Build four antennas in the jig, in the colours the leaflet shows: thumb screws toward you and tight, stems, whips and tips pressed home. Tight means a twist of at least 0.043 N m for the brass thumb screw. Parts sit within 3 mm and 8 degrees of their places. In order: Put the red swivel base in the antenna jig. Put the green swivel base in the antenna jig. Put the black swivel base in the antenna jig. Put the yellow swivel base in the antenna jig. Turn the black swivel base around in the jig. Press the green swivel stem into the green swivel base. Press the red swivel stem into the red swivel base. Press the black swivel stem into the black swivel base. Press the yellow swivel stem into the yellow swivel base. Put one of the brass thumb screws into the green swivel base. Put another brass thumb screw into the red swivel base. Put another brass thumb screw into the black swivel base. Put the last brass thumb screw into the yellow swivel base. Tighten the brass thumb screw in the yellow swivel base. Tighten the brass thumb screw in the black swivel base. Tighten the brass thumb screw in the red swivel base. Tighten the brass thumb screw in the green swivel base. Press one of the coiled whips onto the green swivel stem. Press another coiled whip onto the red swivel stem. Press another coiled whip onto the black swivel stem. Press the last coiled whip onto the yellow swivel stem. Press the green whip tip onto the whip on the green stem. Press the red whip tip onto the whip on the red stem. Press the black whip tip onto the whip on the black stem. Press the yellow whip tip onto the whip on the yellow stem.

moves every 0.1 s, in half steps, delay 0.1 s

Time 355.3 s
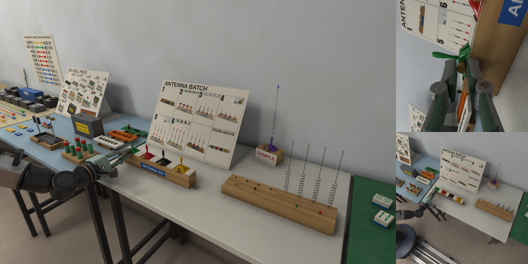C524 R431604435556500583507600495020e378592383

R500500500501500503500
R502500501477500465500
R500500500451500427500
R500500500429500397500
R500500500420500381500
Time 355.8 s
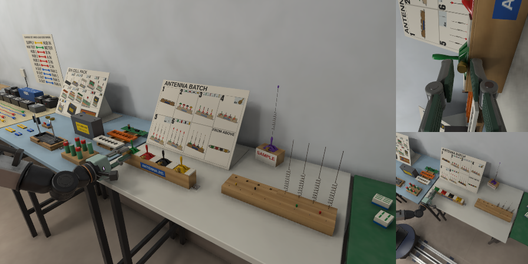C524 R431604435556500583521597486019e378592383

R500500500415500377500
R500500500414500374500
R500500500414500374500
R500500500414500374500
R500500500414500374500
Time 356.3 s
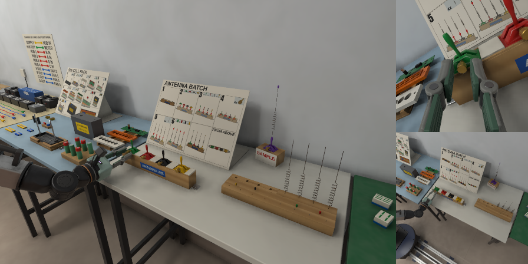C524 R431604435556500583578532447019e378592383

R500500500415500372500
R500500500415500372500
R500500500414500374500
R500500500412500373500
R500500500412500373500
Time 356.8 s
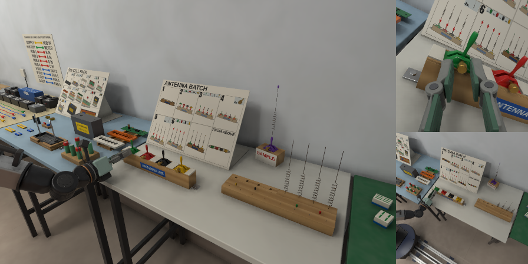C524 R431604435556500583563436456019e378592383

R500500500412500373500
R500500500418500380487
R500500500440500412500
R500500500465500448500
hold
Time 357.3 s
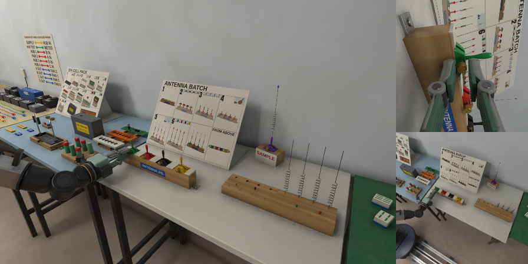C524 R431604435556500583501400499011e378592383

R500500500499500497500
R500500500525500535500
R500500500552500576500
R500500500572500608500
R500500500583500623500
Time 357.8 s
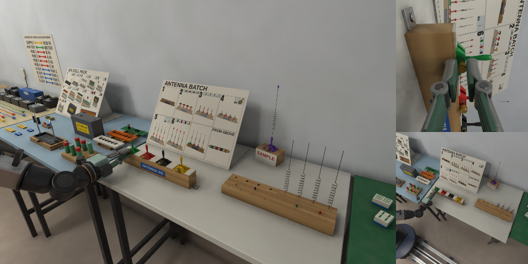C524 R431604435556500583513401491010e378592383

R500500500587500629500
R500500500589500629500
R500500500589500629500
R500500500585500623500
R500500500564500594500
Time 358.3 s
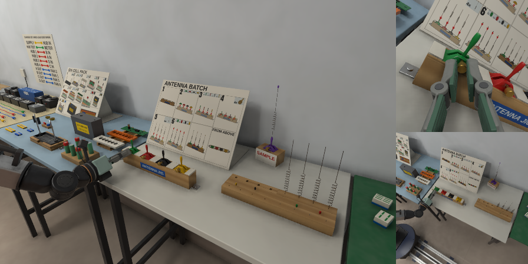C524 R431604435556500583576462448010e378592383

hold
hold
hold
hold
hold
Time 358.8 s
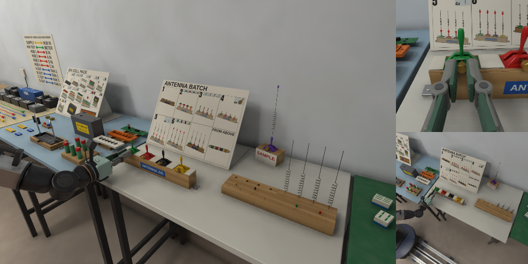C524 R431604435556500583583500444010e378592383

R499500502507500509500
R499500502515500521500
R499500502521500530500
R500500500523498535500
R500500500525498535500
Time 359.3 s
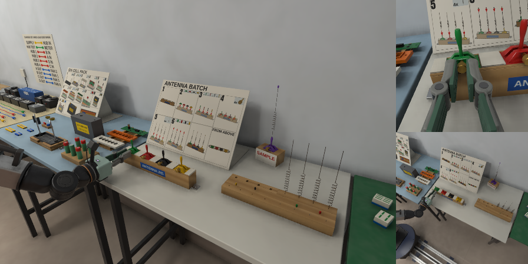C524 R431604435557500582581515444010e378592383

R500500500525498535500
R500500500525500535500
R498500499525500535500
R497500501525500535500
R499502502523500535500
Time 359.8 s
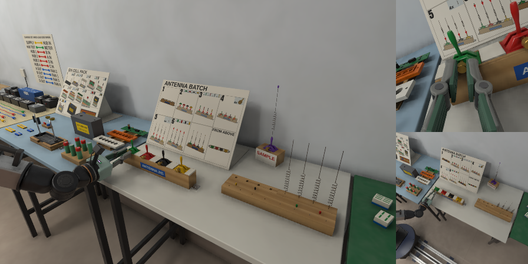C524 R431604435556500583575543449010e378592383

R499502502519500529500
R500502500515498523500
R500502500511498517500
R500502500508498514500
R499500502508500514500
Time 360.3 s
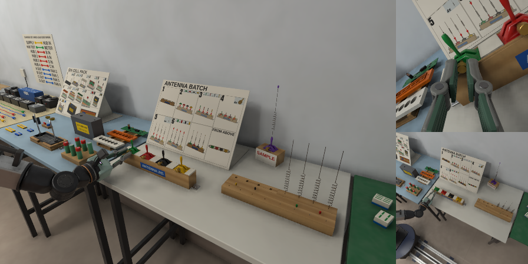C524 R431604435556500583567559455010e378592383

R500500500499500497500
hold
hold
hold
hold
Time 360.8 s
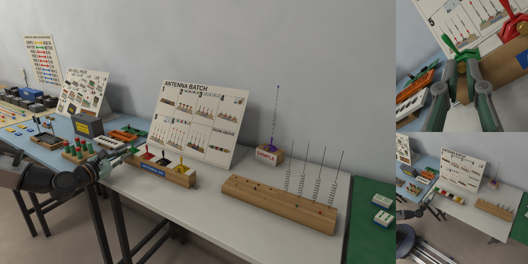C524 R431604435556499583568558455010e378592383

R500500500503500508500
R500500500509500516500
R500502500514500525500
R499502502516500526500
R499504502512500520500
hold
